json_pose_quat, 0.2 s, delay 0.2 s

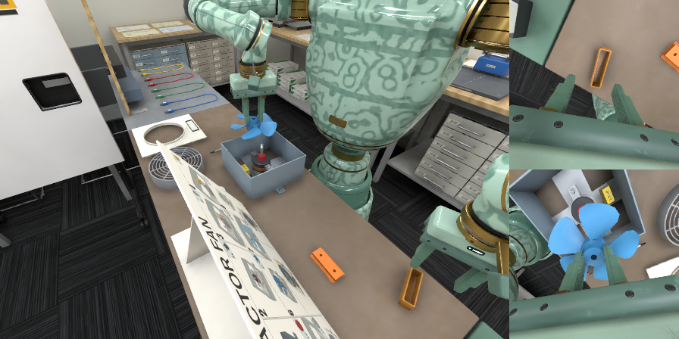R 366 -144 159, 0 0 -100, 89 -46 0, 29. L 407 372 89, 0 0 -100, 16 -99 0, 56. Base. Camera 759 293 491, -50 -55 -67, -74 68 -1
{"right": {"position": [0.366, -0.144, 0.159], "rotation": [0.001, 0.854, 0.520, -0.002], "gripper": 0.029}, "left": {"position": [0.407, 0.372, 0.089], "rotation": [0.001, -0.997, -0.081, 0.002], "gripper": 0.056}, "base": [0.000, 0.000, 0.000]}

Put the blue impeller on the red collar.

{"right": {"position": [0.380, -0.095, 0.147], "rotation": [0.001, 0.848, 0.531, -0.002], "gripper": 0.001}, "left": {"position": [0.407, 0.371, 0.089]}}
